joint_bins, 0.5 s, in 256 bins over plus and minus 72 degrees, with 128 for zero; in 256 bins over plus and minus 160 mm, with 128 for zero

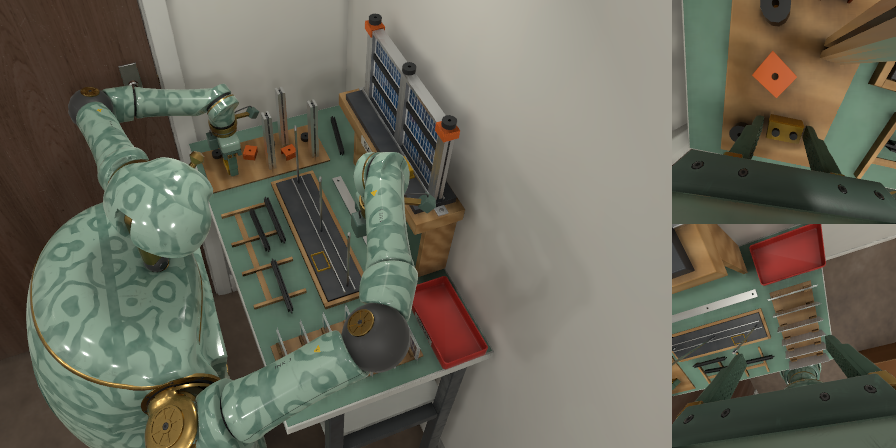R joints 131 8 -101 83 -94 106 -141, 475 13 279, 0 0 -100, 0 -100 0, 110. L joints 112 109 -117 109 -126 90 -21, 293 568 20, 0 0 -100, 8 -100 0, 55. Torso joints 261. Base. Camera 176 -625 1259, 20 58 -79, 95 -32 1

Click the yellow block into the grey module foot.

128 128 128 128 128 128 128 255 127 128 129 128 128 130 129 76 128 128 128 128
